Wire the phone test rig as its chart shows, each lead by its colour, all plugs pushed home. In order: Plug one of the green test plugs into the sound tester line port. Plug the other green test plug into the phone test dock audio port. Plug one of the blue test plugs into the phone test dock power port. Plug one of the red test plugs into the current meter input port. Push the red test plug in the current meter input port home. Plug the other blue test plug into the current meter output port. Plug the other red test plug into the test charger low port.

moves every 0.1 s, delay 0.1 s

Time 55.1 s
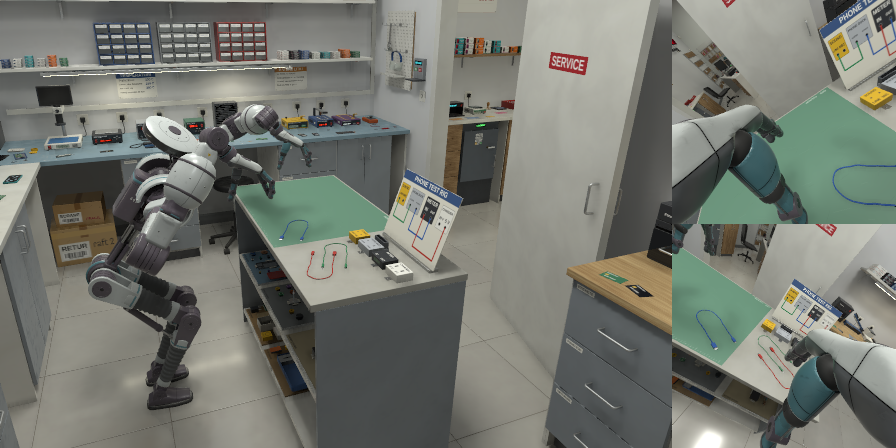C522 R423655701499600500594501534119t521486652i530630654m506630655e346685639 L454663837501600500406501466119t522514652i530370654m506370654e374637926

hold
R500498500 L500498500e502503500
R499494500e509501501 L499493500e507508499
R499488500e513498502 L499488499e509508498
R500483500e512492502 L500483499e508503497
R500479500500500500500e512487502 L500479500e508499495
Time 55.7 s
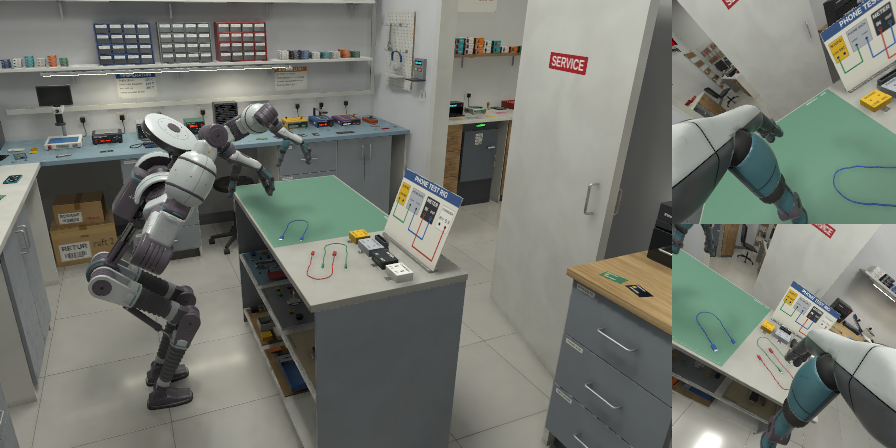C522 R423650701499600500594501534119t521486652i530630654m506630655e350683640 L453658837501600500406501466119t522514652i530370654m506370654e377639926

R499473500e513482503 L499473500e507495494
R499471500e513480503 L500472500e507494493
R500475500e509480502 L500476500e504491495
R500478500e505481501 L500479500501500499500e503489496
R500478500e505481501 L500477500e502488496
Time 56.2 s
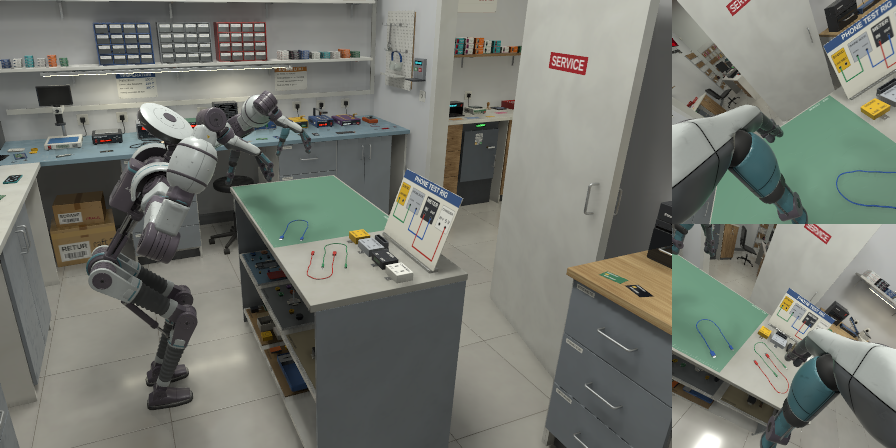C522 R423637701499600501594500535119t521486652i530630654m506630655e356673641 L453644837501600500406501466119t522514652i530370654m506370654e379635923

R499478500e504481501 L500478500e502488496
R499479500e503481501 L500479500e502487496
R500478500e502480500 L500479499e502487495
R501479500500500499500e503481501 L500479499e502488495
R500481499e502483501 L500481500e502489496
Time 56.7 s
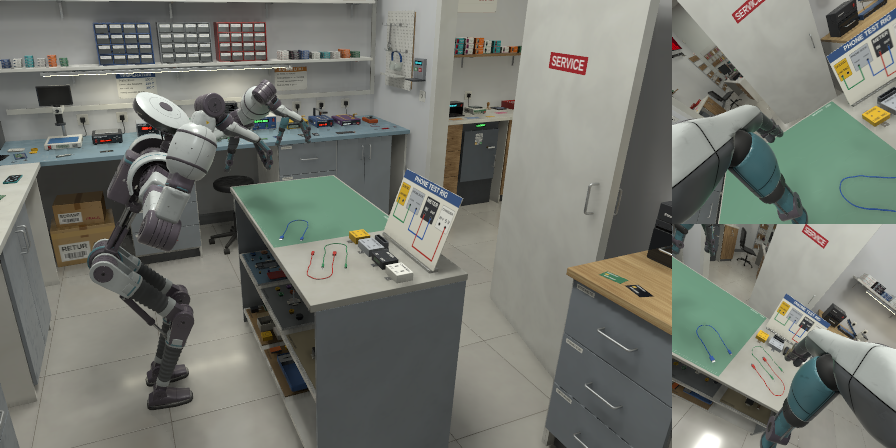C522 R423624701500600500594500535119t521486652i530630654m506630655e358663642 L453631837502600500406502465119t522514652i530370654m506370654e380628920

R500480499e501482500 L500480500e501487497
R500478500e501479500 L500479500e501486496
R499476500e502477500 L500476500e501485495
R499480500e501480500 L500480500e501487496
R500482500e500482500 L500483500e501490495
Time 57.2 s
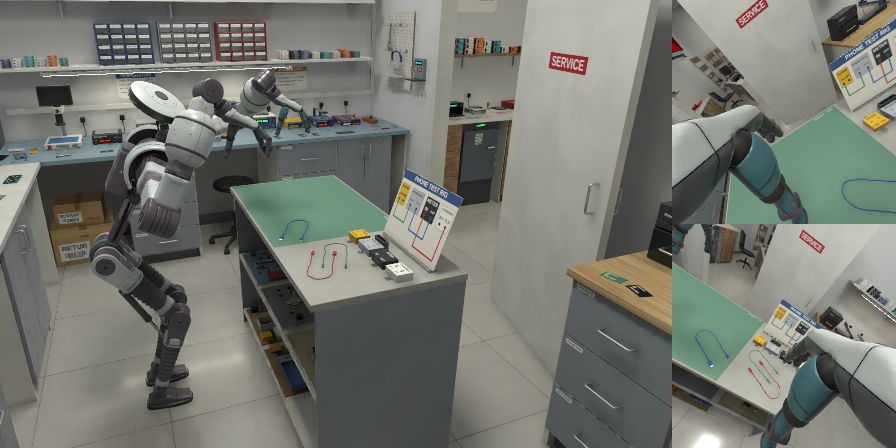C522 R422614701500600501594500535119t521486652i530630654m506630655e358652642 L453621837502600500406502465119t522514652i530370654m506370654e381621918

R501483500e501483501 L500483500e500492495
R501482500e501482500 L500483500e500492495
R501484500e498482500 L501486500e500492495
R501490501e498487500 L501491500500500501500e501498494
R501497501500500501500e501494501 L501498501e503508495
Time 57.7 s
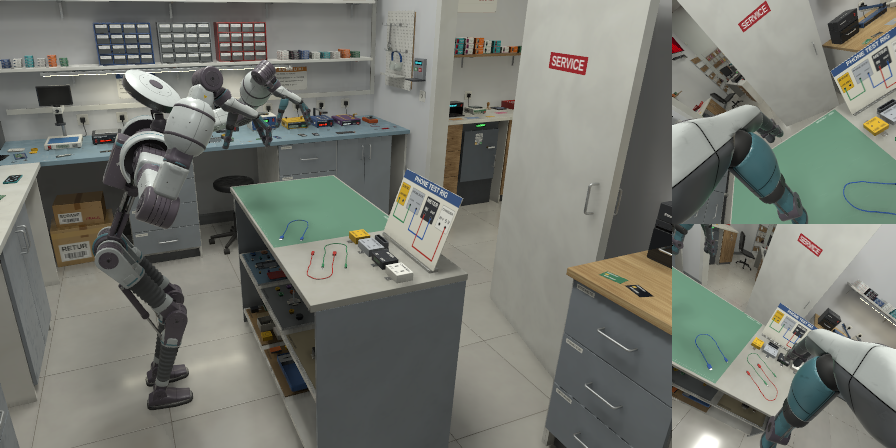C522 R423605701500600500594500535119t521486652i530630654m506630655e358643642 L453613837501600500406501466119t522514652i530370654m506370654e381617915

Re502499501 L502502500e504508495
L502503500
hold
hold
hold
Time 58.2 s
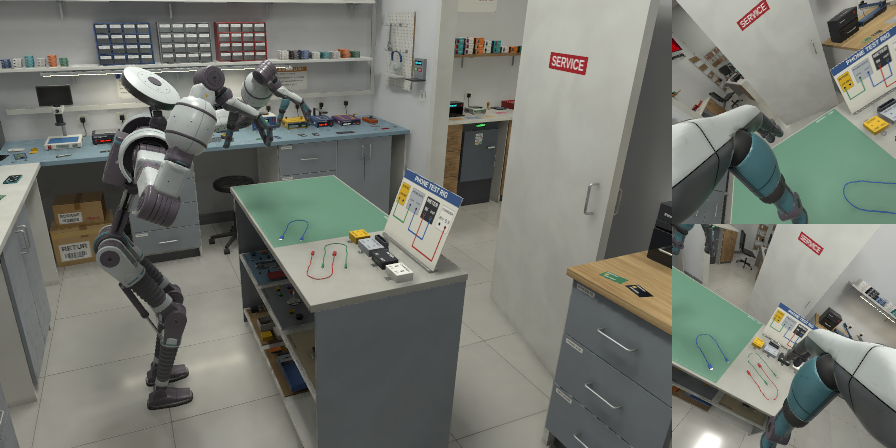C522 R423606701499600501594501535119t521486652i530630654m506630655e358643642 L454614837501600500406501466119t522514652i530370654m506370654e382620914

Li499500500m500502500
Li497500500m500524498
Li495500500m500553482
Li493500499m502565454
Lm503547449
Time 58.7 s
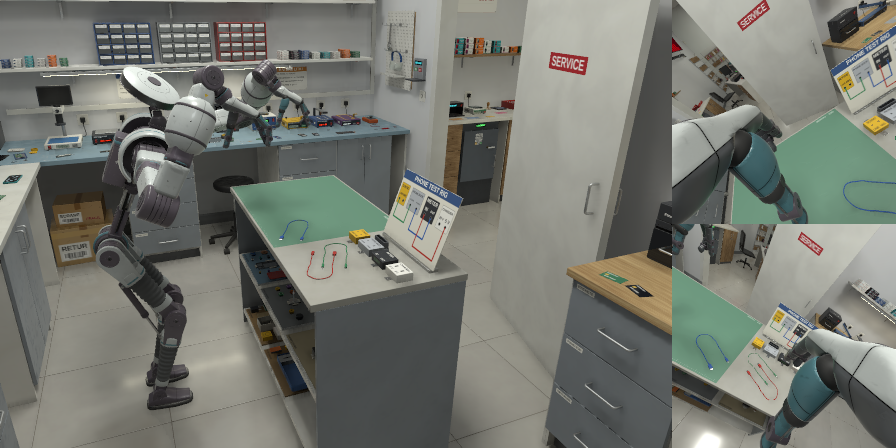C522 R423606701499600501594501535119t521486652i530630654m506630655e358643642 L454614837501600500406501466094t521514652i524372654m506426633e382620914

Lm502520465
hold
Lm500502492
Lm500500494
hold
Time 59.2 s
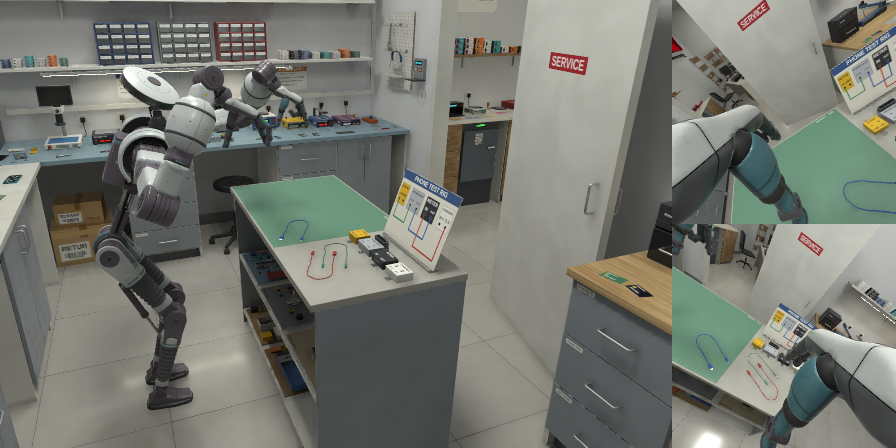C522 R423606701499600501594501535119t521486652i530630654m506630655e358643642 L454614837501600500406501466083t522514652i522374654m508446594e382620914

B500498500
B500497499
B500495499
B500493499
B500491499
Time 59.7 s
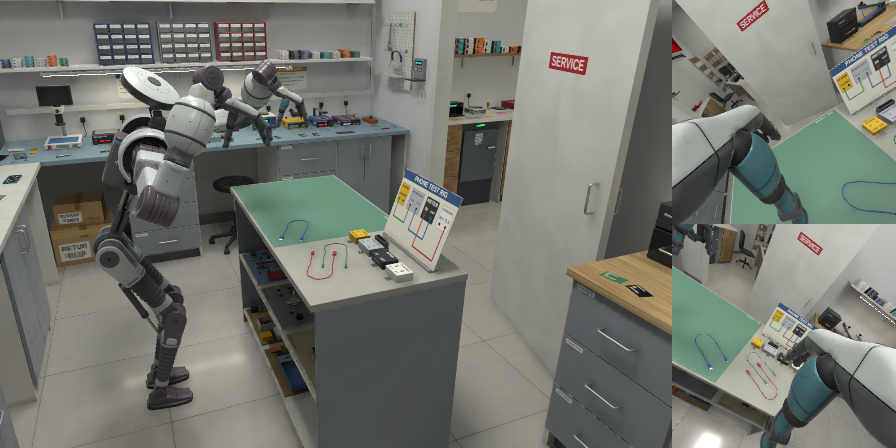C522 R423606699499600500594501535119t521486652i530630654m506630655e359643640 L454614835501600500406501466083t522514652i522374654m508445593e383620912

B500490499
B500489498
B500487498
B500486498
B500484498
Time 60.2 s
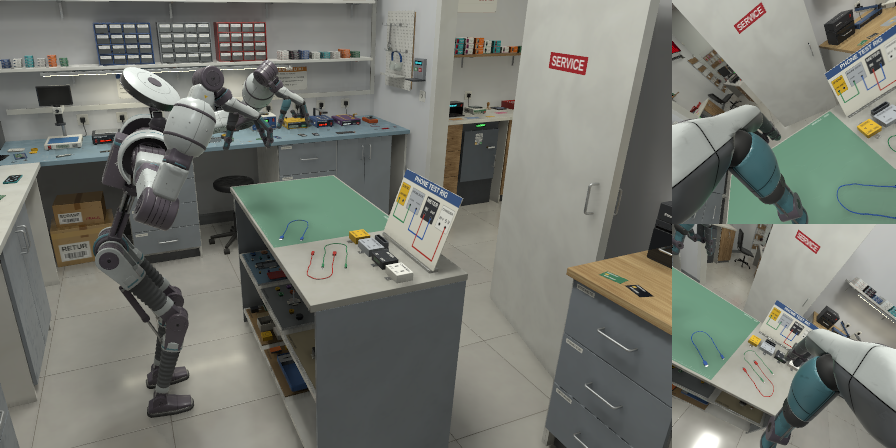C522 R425606692499600500594501534119t521486652i530630654m506630655e360643634 L457614827501600500406501466083t522514652i522374654m508445593e386620906

B500482497
B500480497
B500479497
B500478497
B500477496
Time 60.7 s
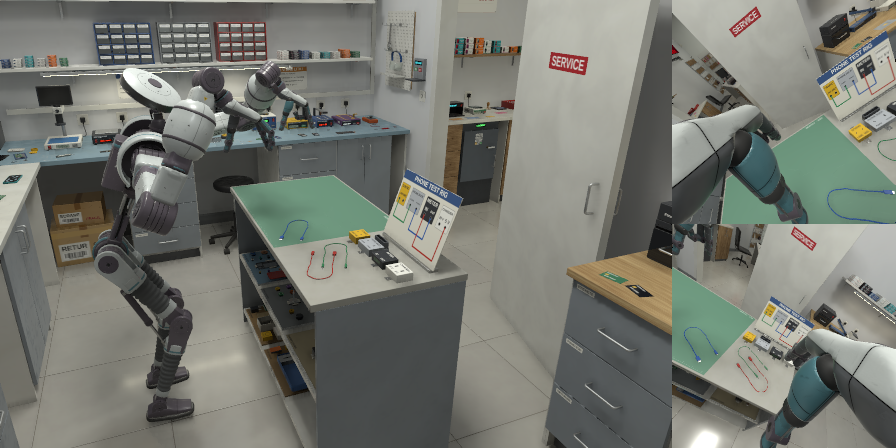C522 R428606681499600501594501533119t521486652i530630654m506630655e362643623 L461614816501600500405501467083t522514652i522374654m508445593e390620895

B500476496
B500474496
B500472496
B500471496
B500470495
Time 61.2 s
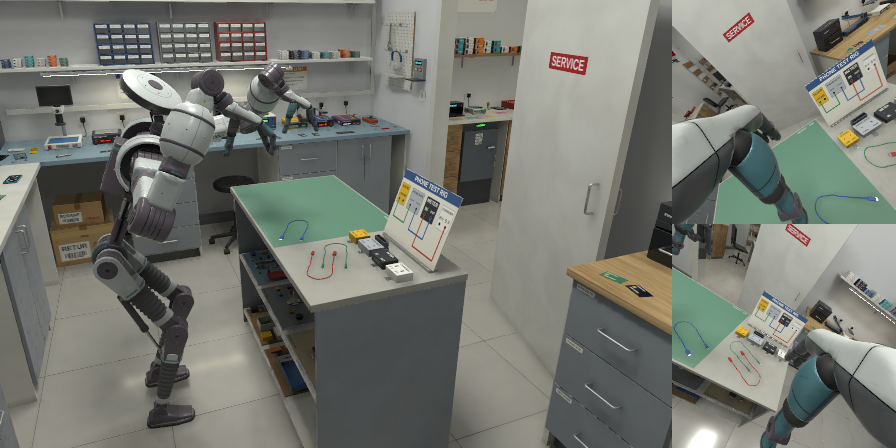C522 R431606666499600500595501532119t521486652i530630654m506630655e364643608 L466613800501600500405501469083t522514652i522374654m508445593e397620880

B500469495
B500468495
B500467495
B500466495
B500465495
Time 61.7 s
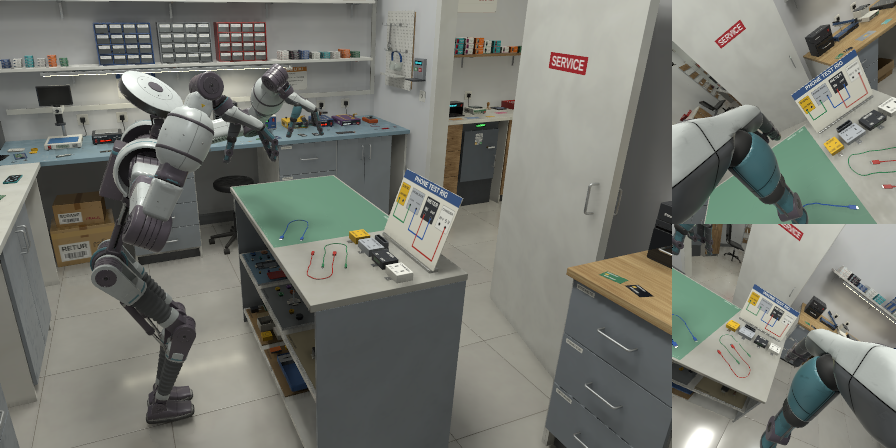C522 R434606645499600501596501530119t521486652i530630654m506630655e366643591 L472613778501600500404501471083t522514652i522374654m508445593e404620861

B500464495
B500463494
B500462494
B500462494
B500461494
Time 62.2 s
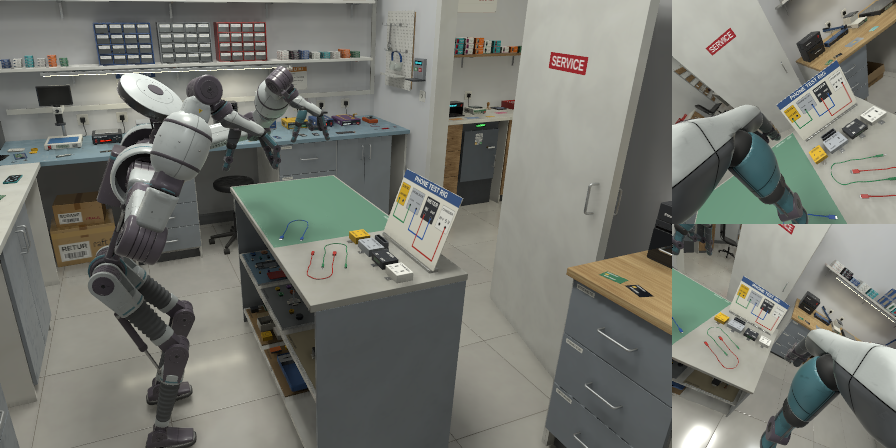C522 R438606625499600501596501528119t521486652i530630654m506630655e369643570 L478613758501600500404501473083t522514652i522374654m508445593e412620840

B500460494
B500460494
B500460494
B500459494
R500500500 B500458494
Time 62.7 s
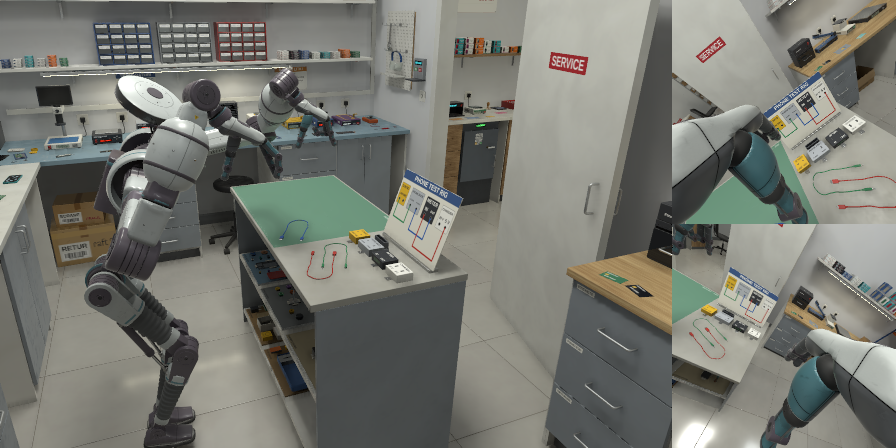C522 R441605599499600501597501525119t521486652i530630654m506630655e371643548 L485613731501600500403501475083t522514652i522374654m508445593e421620817

B500458494
B500458494
B500458493
B500458493
B500458494
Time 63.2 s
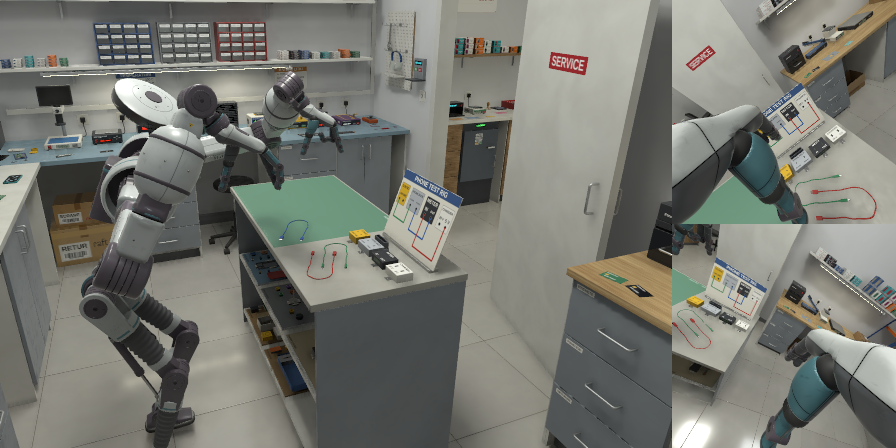C522 R444606574499600501597501523119t521486652i530630654m506630655e373643525 L491613705501600500403501477083t522514652i522374654m508445593e429620793

B500458494
B500458494
B500459493
B500459494
B500459494
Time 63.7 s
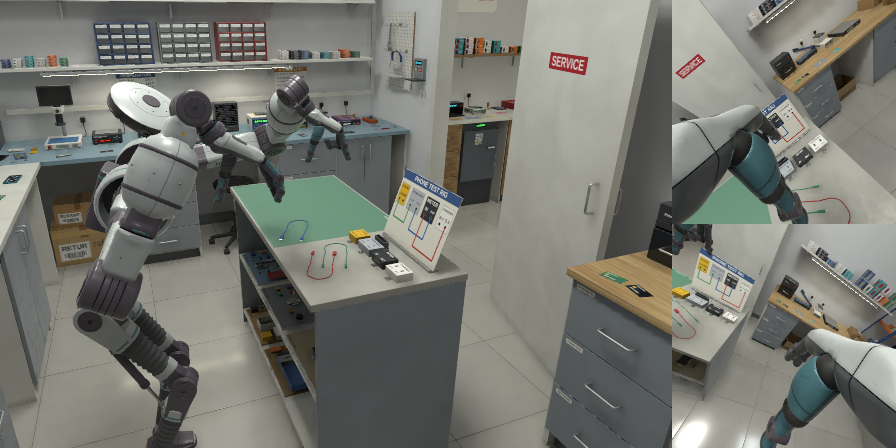C522 R446606552499600501598501521119t521486652i530630654m506630655e374643502 L496614681501600500402501479083t522514652i522374654m508445593e436620769

B500459494
B500459494
B500460494
B499461494
B499461494
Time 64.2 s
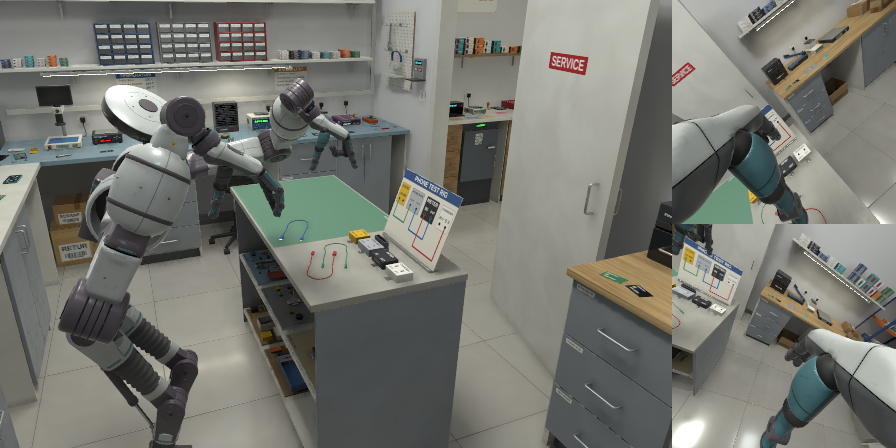C522 R448606528499600501598501519119t521486652i530630654m506630655e374643480 L501614656501600500402501482083t522514652i522374654m508445593e443620745

B500462494
B500463494
B500464494
B500464495
B500465495
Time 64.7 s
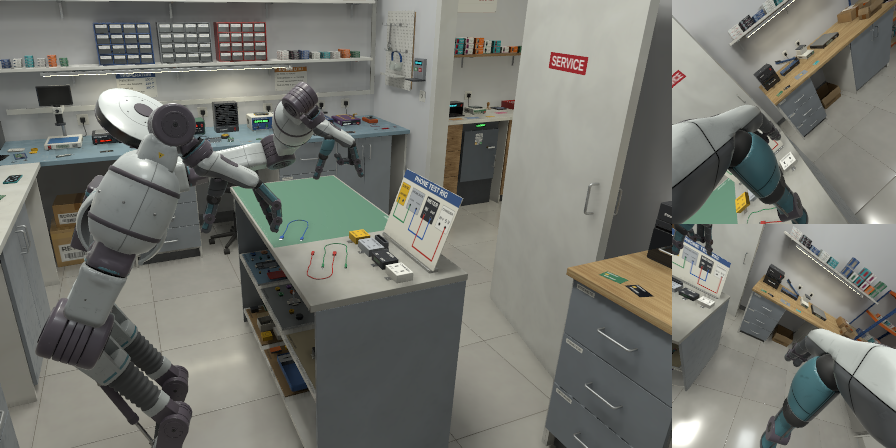C522 R449606506499600501599501517119t521486652i530630654m506630655e374643460 L504614633501600500401501484083t522514652i522374654m508445593e448620723

B500466495
B500467495
B500468495
B500470495
B500471496
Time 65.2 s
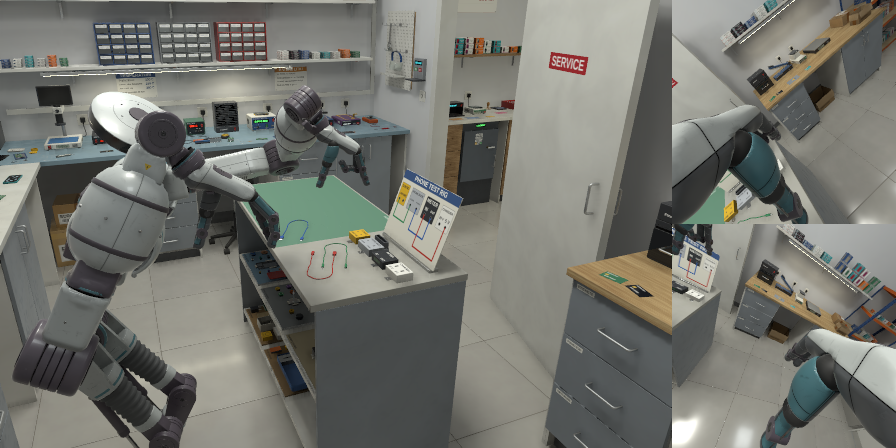C522 R449606486499600501599501515119t521486652i530630654m506630655e374643442 L507613613501600500401501486083t522514652i522374654m508445593e453620704

B500472496
B500473496
B500474496
B500476496
B500477496
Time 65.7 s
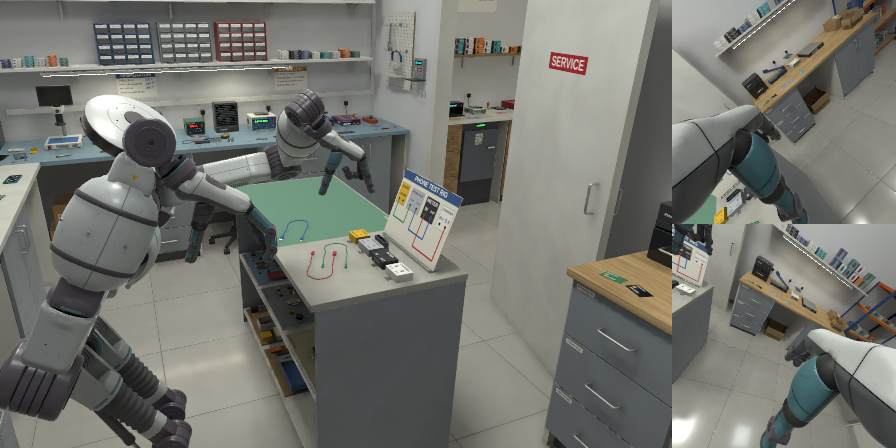C522 R450606471499600501599501513119t521486652i530630654m506630655e374643427 L509613596501600500401501487083t522514652i522374654m508445593e456620688

B500479497
B500480497
B500482497
B500483498
B500484498
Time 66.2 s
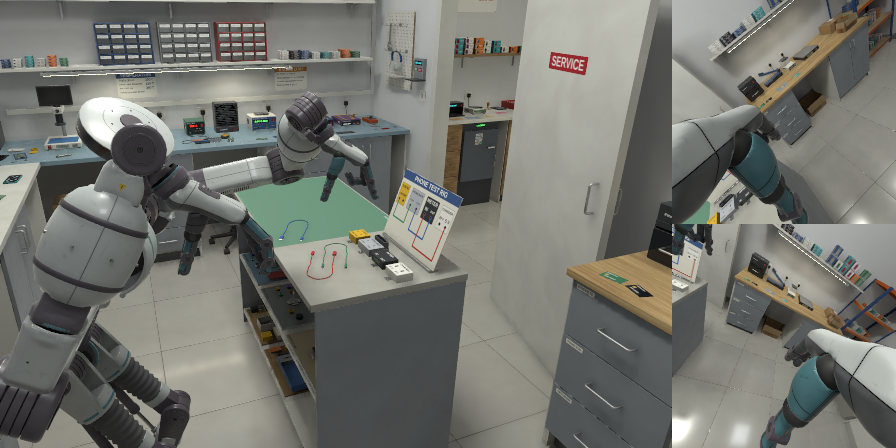C522 R450606459499600501599501512119t521486652i530630654m506630655e373643417 L511613584501600500401501488083t522514652i522374654m508445593e459620676

B500486498
B500488498
B500489498
B500491498
B500493499
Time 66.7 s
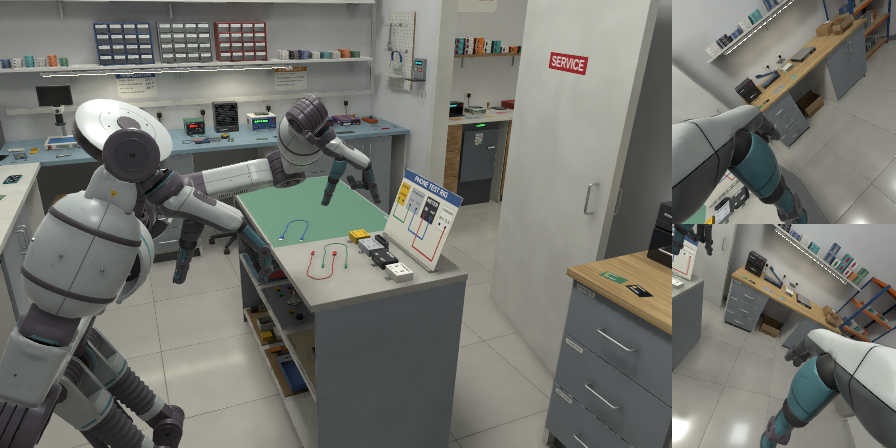C522 R449606452499600501599501512119t521486652i530630654m506630655e373643410 L511613576501600500401501489083t522514652i522374654m508445593e460620669

B500494500
B500495500
hold
hold
hold
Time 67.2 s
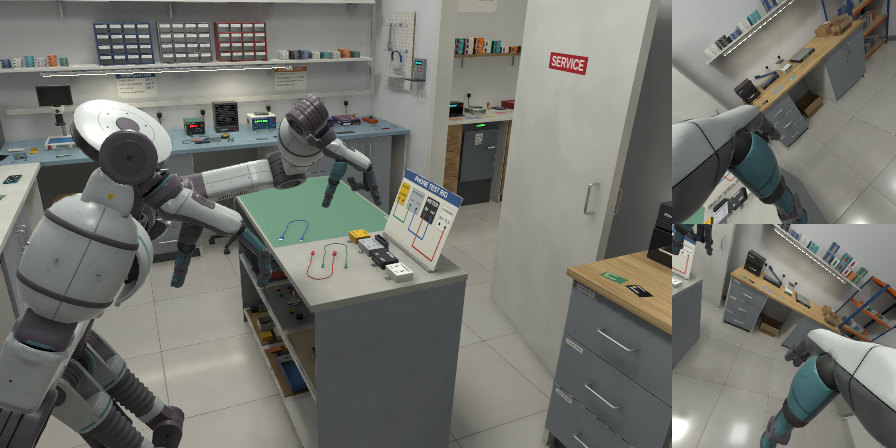C522 R450606450499600501599501512119t521486652i530630654m506630655e373643408 L512614574501600500401501489083t522514652i522374654m508445593e460620667

L500501503i500501500
L500507513499500500500t500497501i500504501e493498520
L501515526497501500500t500493501i500506500e483492543
L501523542496502500500t500490501i500506499e474494560
L500528554495502500500t500489501i500507499e471510563
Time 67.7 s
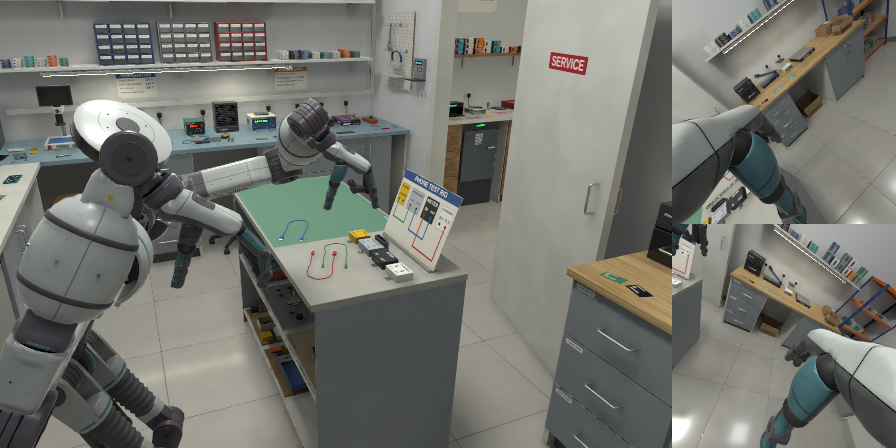C522 R450606450499600501599501512119t521486652i530630654m506630655e373643408 L512619584501600498400501490071t522506653i522384655m508445593e454618682

L500532558495501500500t499490500i499508499e471527559
L501533557495501500500t499490500i499509500e470533554
L502533555496502500500t500489500i500510496e467533551
L502534554496502500500t500491499i501510490e464531547
L501532554496501500500t501490493i502510485
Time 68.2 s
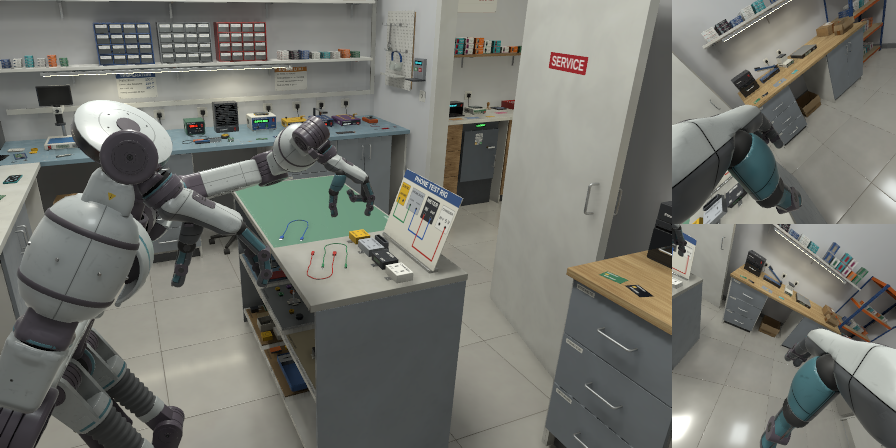C522 R450606450499600501599500512119t521486652i530630654m506630655e373643408 L513637614502599490400501493047t521490653i522400650m508445593e437633711

L500533556496501500500t502490486i503509485
L500534556497501500500t502490483i502509491
L501533555497501500500t502494486i502509496e456520535
L501534554496501500500t501493493e455517532
L501534554496501500500t500492498i501505500e455516529
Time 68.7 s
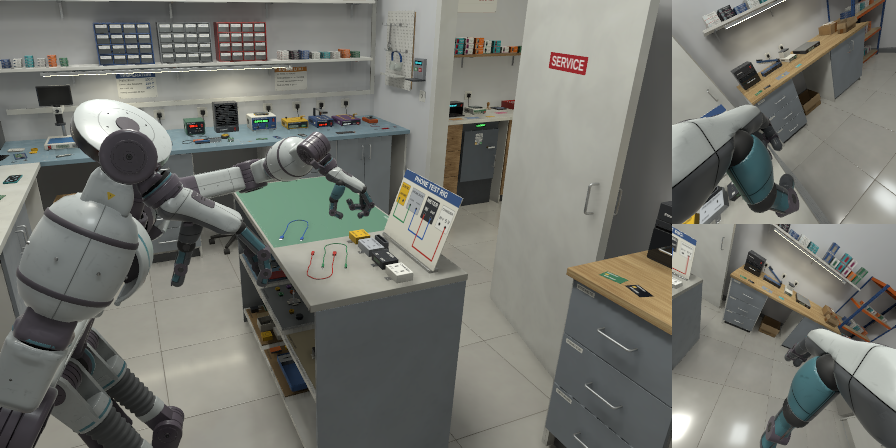C522 R450606450499600501599500512119t521486652i530630654m506630655e373643408 L514654643501599484400501495025t524476634i526415635m508445593e415646730

L501534554497501500500t500490500i501505500e457515525
L501533555497501500500i500504500e458511522
L501534555496501500500t500498500i500502500e459509519
L501535554496501500500t500499499e462507516
L501535554497501500500t500499499
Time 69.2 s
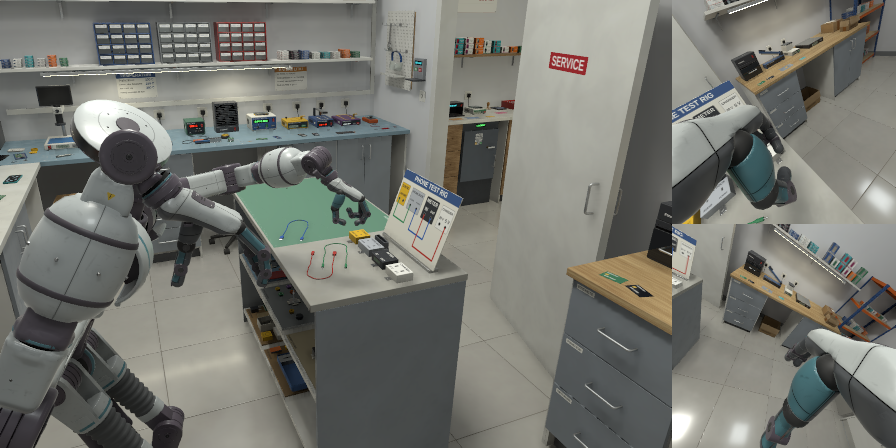C522 R450606450499600501599500512119t521486652i530630654m506630655e373643408 L514674674500597477400500498013t524466633i526419635m508445593e393652742

L501536554497501500500t500500499i500502499
L501535553497501499500t501496499i501506498m500500497
L501536553497501499500t500500501i499500500m501500500
L501536553497501500500t500496499i500502499m500500499
L501537552496501500500t500500501i500497501m500500502
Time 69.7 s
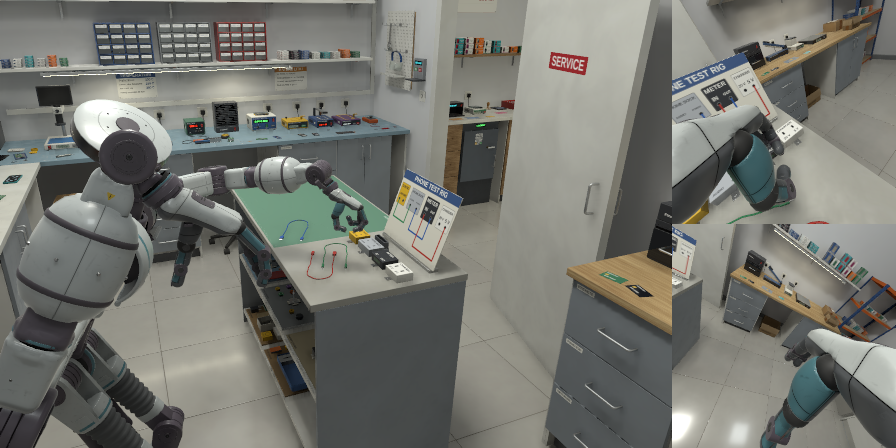C522 R450606450499600501599500512119t521486652i530630654m506630655e373643408 L515692700500596472400500500010t524464633i526422634m509446592e379655746

L501539550496500500500i500498501e489505502
L501540547497500500500m500500501e493505501
L501534535
L500527521
L500513509
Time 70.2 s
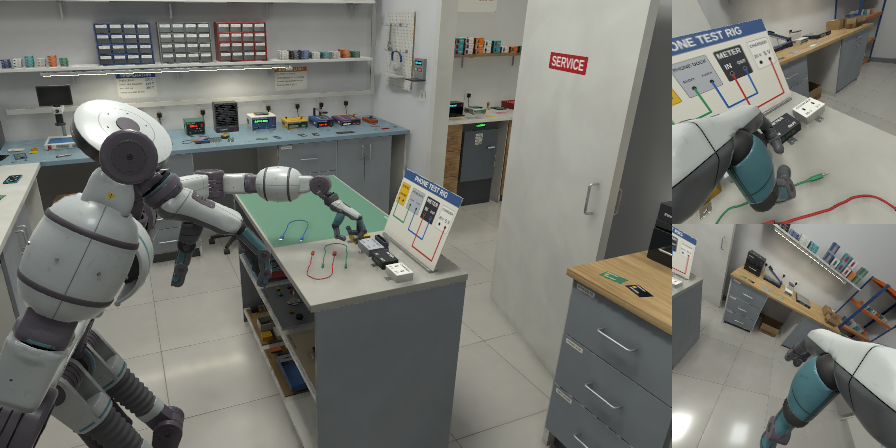C522 R450606450499600501599501512119t521486652i530630654m506630655e373643408 L516710720499594467400500501011t524464634i526420635m508446593e376659746

hold
hold
hold
L499505492500501500500
L497511484500502500500
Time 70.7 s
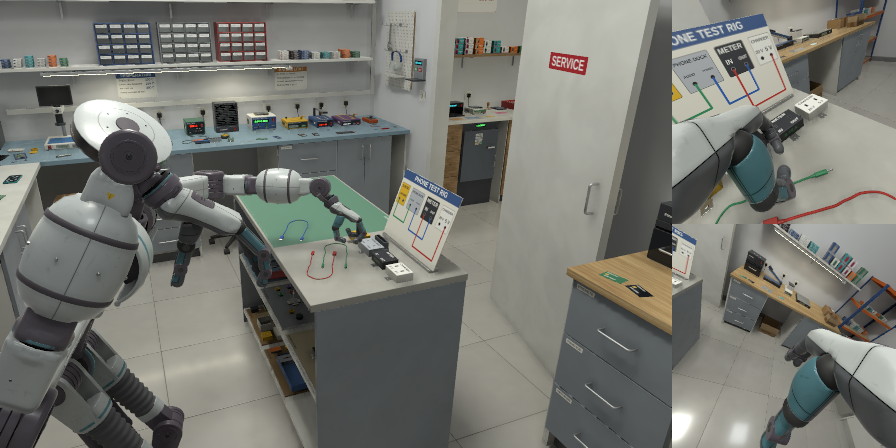C522 R450606450499600501599501512119t521486652i530630654m506630655e373643408 L515712720499595468400500502011t524464634i526420635m508446593e376659746

L495520477500502500500
L495524476500502500500
L496524482
L498519491
L499511498
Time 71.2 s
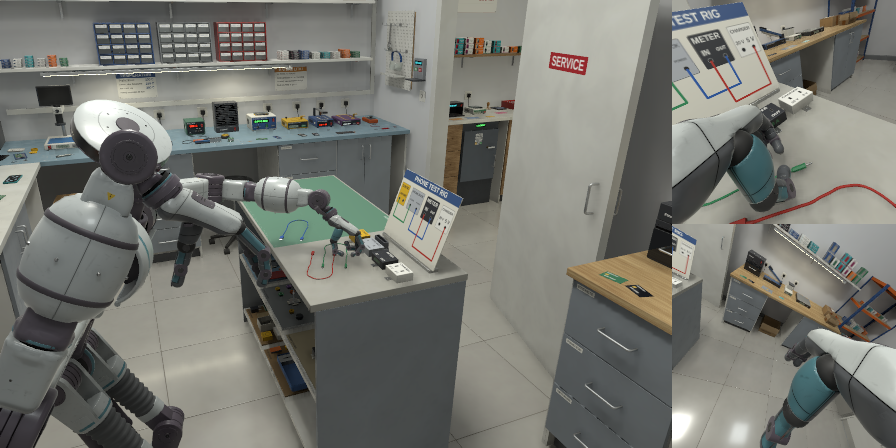C522 R450606450499600501599501512119t521486652i530630654m506630655e373643408 L513722710498595468400500504011t524464634i526420635m508446593e375663745

hold
hold
L500500500500501500500
hold
hold
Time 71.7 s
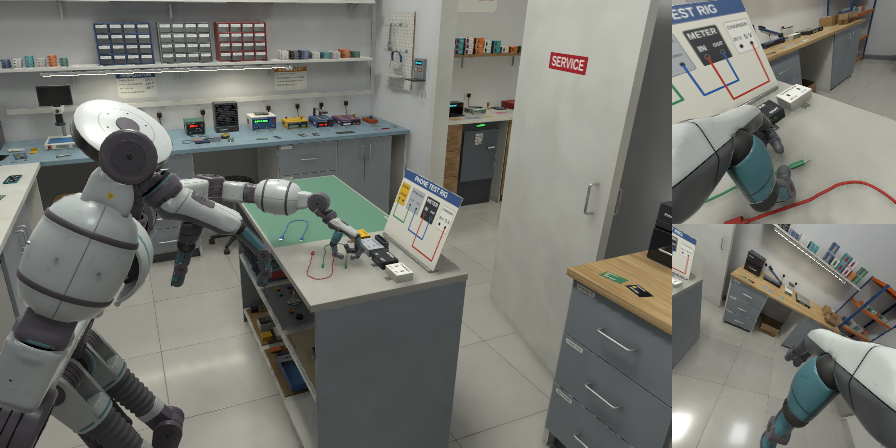C522 R450606450499600501599501512119t521486652i530630654m506630655e373643408 L513724710498595468400500505011t524464634i526420635m508446593e376663745

L499506500
L498511499
L498509499
hold
L500501500
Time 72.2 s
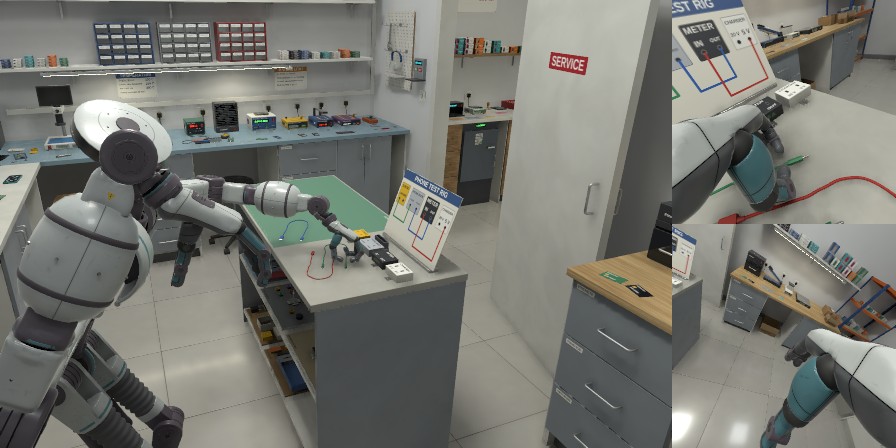C522 R450606450499600501599501512119t521486652i530630654m506630655e373643408 L513727710498595468400500505011t524464634i526420635m508446593e375664745

hold
hold
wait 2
L500502500
L500504500
L500505500
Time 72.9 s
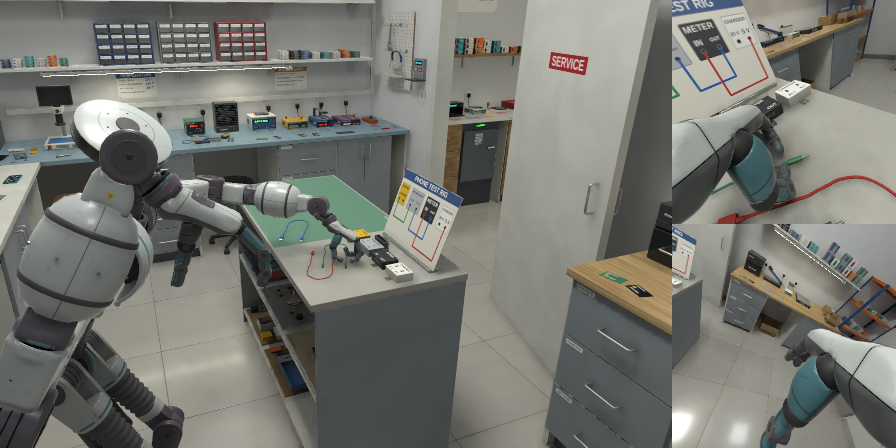C522 R450606450499600501599501512119t521486652i530630654m506630655e373643408 L513728710498595468400500505011t524464634i526420635m508446593e375664745

L500505500
L500505500
L500505500
L500505500
L500500500
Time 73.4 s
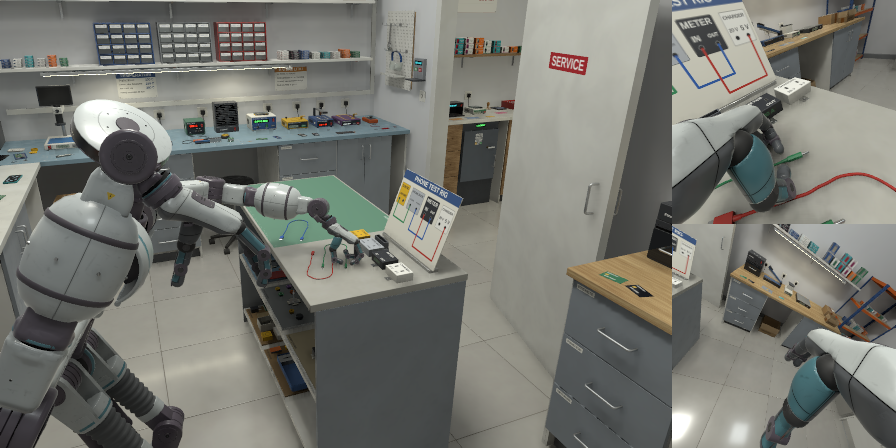C522 R449606450499600501599501512119t521486652i530630654m506630655e373643408 L513730710498595468400500505011t525464633i526420635m508446593e375665745

Lt499501500
hold
hold
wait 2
Lt500497500i500503500
Lt500495500i500505500
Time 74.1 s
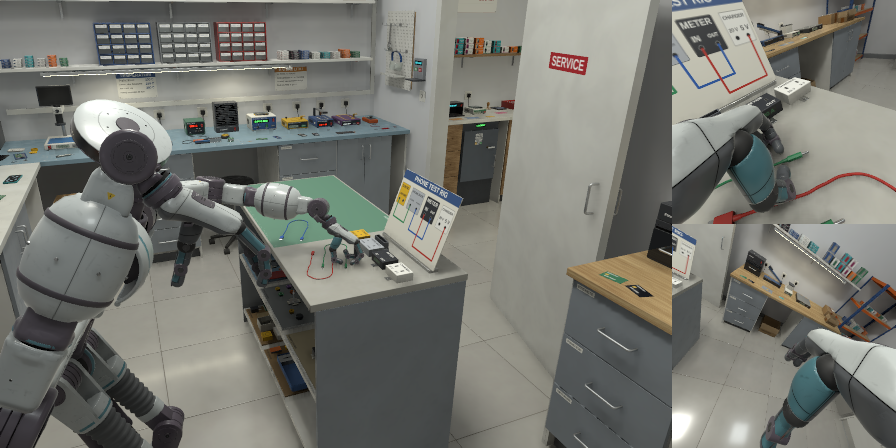C522 R450606450499600501599501512119t521486652i530630654m506630655e373643408 L513729710498595468400500505011t524464633i526420635m508446593e375665745

Li500505500
Li501505500
Lt500498500i501505500
Lt500498500i501505500
Lt500497500i500505500
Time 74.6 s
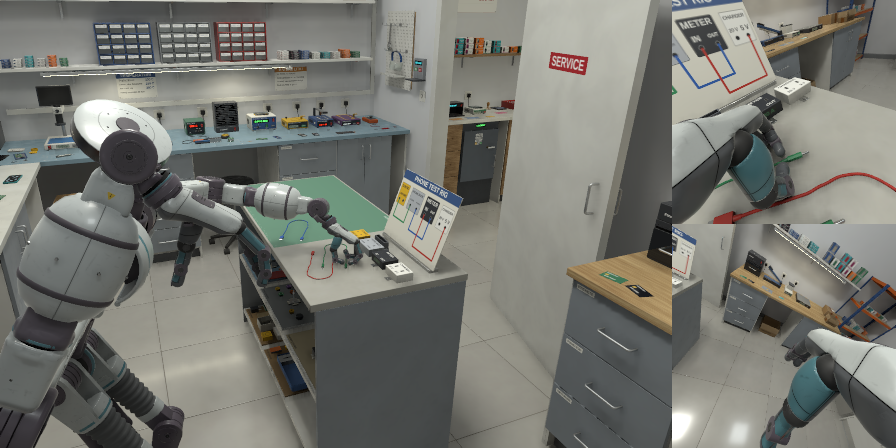C522 R450606450499600501599501512119t521486652i530630654m506630655e373643408 L513730710498595468400500505002t524459633i527428635m508446593e375665745

Lt500496500i500505500
Lt500496500i500505500
Lt500496500
Lt500496500
L500501500t500499499i500502498
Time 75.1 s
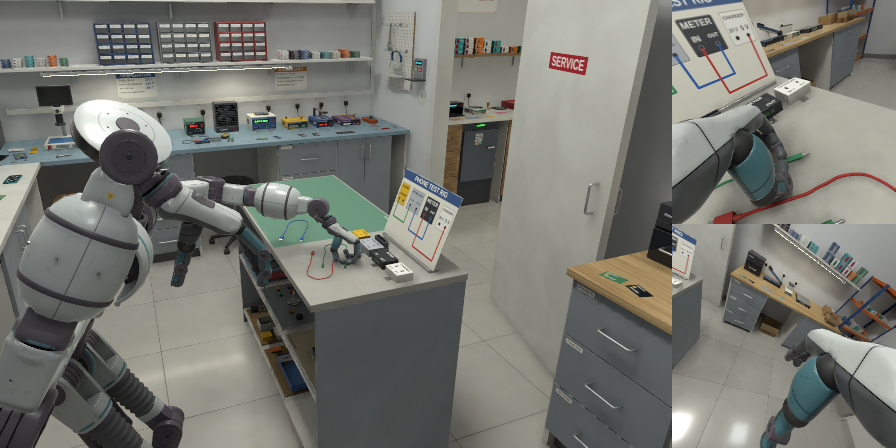C522 R450606450499600501599501512119t521486652i530630654m506630655e373643408 L513729710498595468400500505000t524454633i528434636m509446593e375665745

Lt501497498i501505497m500500498
Li501505498m500500496
L501497500
L500493499t500496498m500500496
L500486499t500495498i501505497m500500496
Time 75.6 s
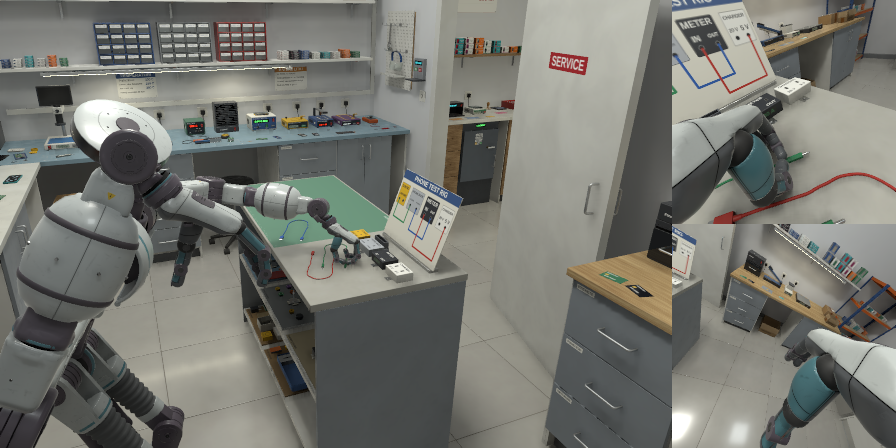C522 R450606450499600501599501512119t521486652i530630654m506630655e373643408 L513728710498595468400500505000t524454633i528435636m509445589e375665745

L500480500t500494498m500500496
L500479501m500500496
L500483501i501506497m500500496
L500491500
Lm500500496
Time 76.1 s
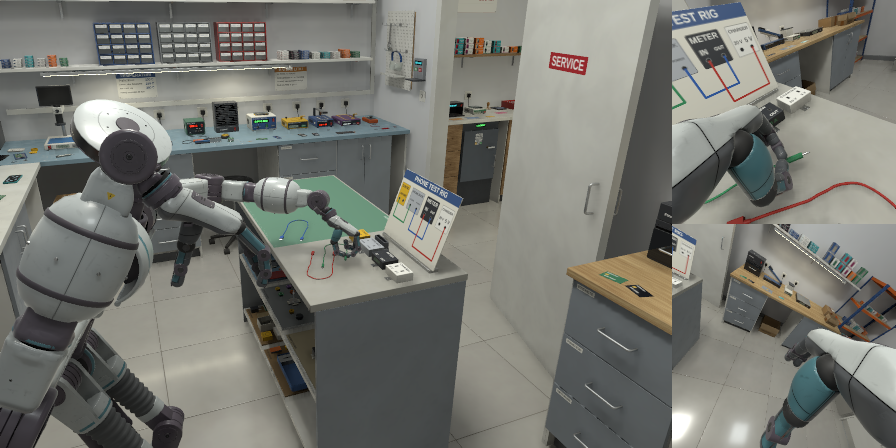C522 R450606450499600501599501512119t521486652i530630654m506630655e373643408 L513720710498595468400500505000t524454634i528435636m509445582e375662746

hold
hold
L498489507502500499500m500499499
L495477515505500499500
L494467523512499499500t501493497
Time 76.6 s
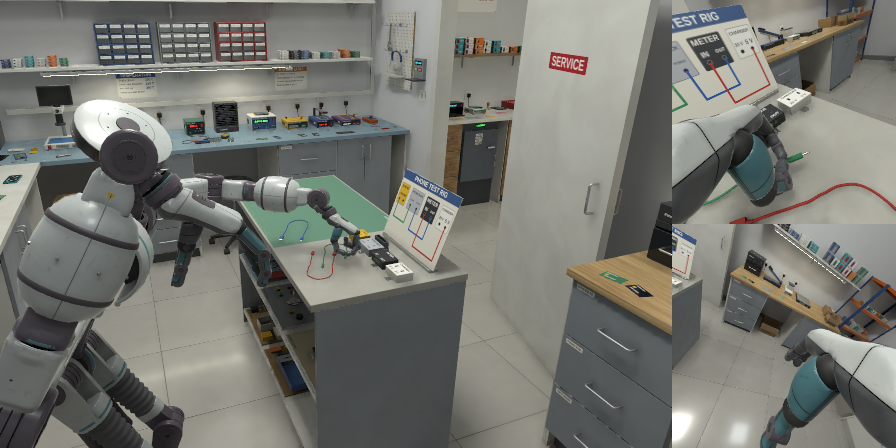C522 R450606450499600501599501512119t521486652i530630654m506630655e373643408 L512717712499595470400500505000t524454634i528435636m509445579e373660747

L493465526519499499500
L495465528523499499500
L496470527525499499500t501492496i502508495
L498474527526499499500t501491495i502509494
L499476527526499499500t501490495i502510494e502490501
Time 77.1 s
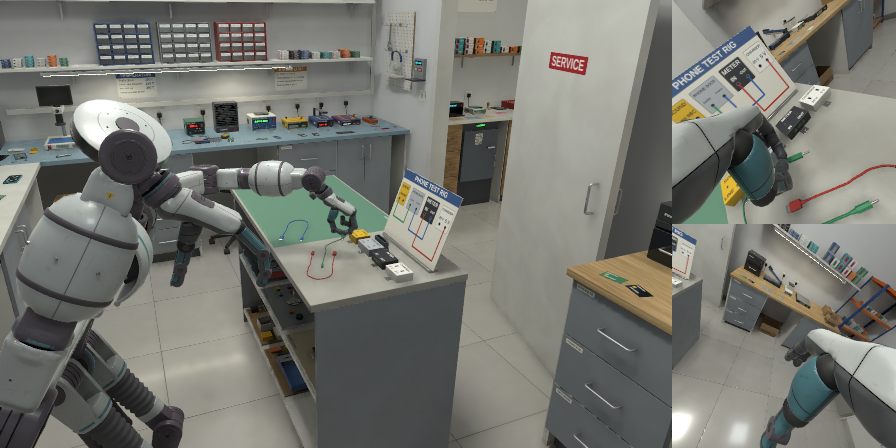C522 R450606450499600501599501512119t521486652i530630654m506630655e373643408 L510700728502600506400502503000t524454634i528435636m509444579e370652748

L500478527526499499500t502489494i502511493e502491501
L501480527527498499500t502487493i502512492
L502482526527498499500
L504484526527499499500
L505486526527499500500
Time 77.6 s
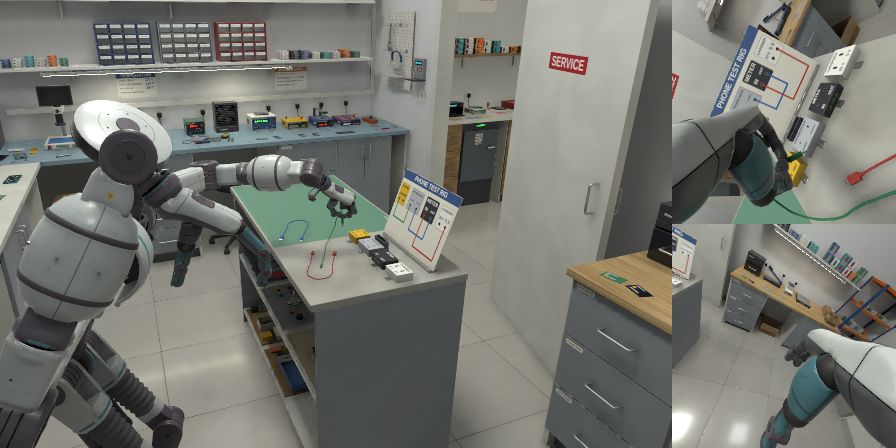C522 R450606450499600501599501512119t521486652i530630654m506630655e373643408 L510687746504584555400504501000t524454634i528435636m509444579e372650748

L506488526527498500500
L508489527527498500500
L510491527527498499500
L513493527528498499500
L515497528528498500500e516508494
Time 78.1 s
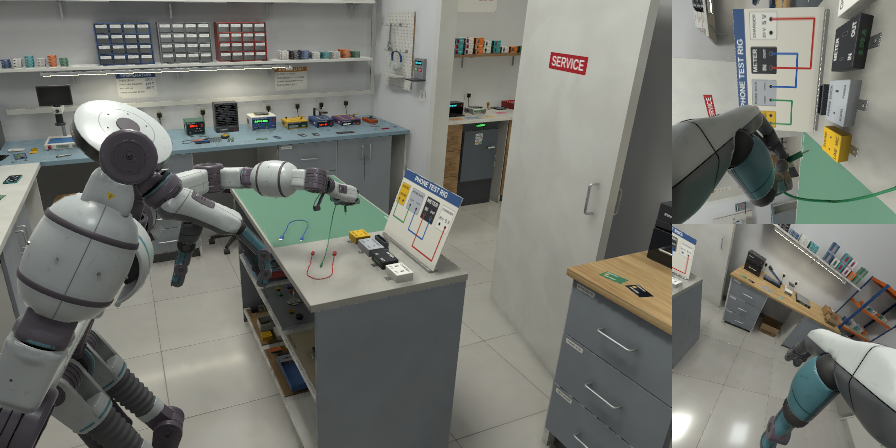C522 R450606450499600501599501512119t521486652i530630654m506630655e373643408 L515679762501549587400505499000t524454634i528435636m509444579e378654747

L521500528527498500500e521509492
L525502527525498500500
L525507521518499501500
L522507514510500501500
L513505507505501500500
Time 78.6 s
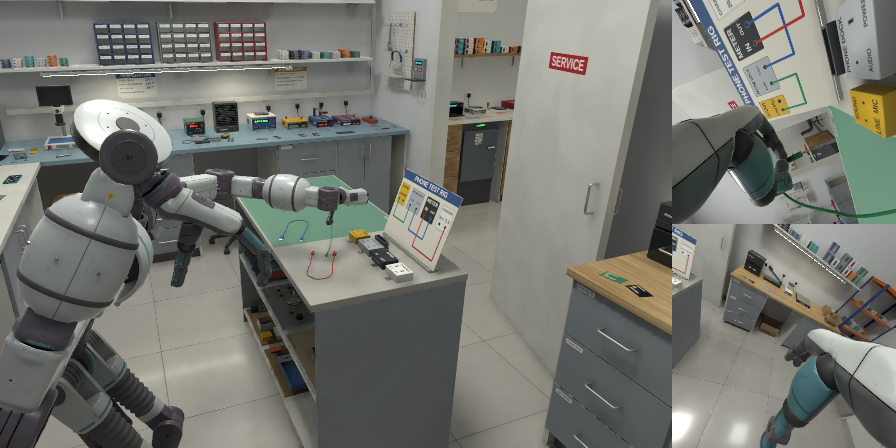C522 R450606450499600501599501512119t521486652i530630654m506630655e373643408 L525679775498517599400505497000t524454634i528435636m509444579e389659742

hold
L500501500t501489494i502511493
Lt501493497i502507496m500500499
Lt500494497i499506496
hold
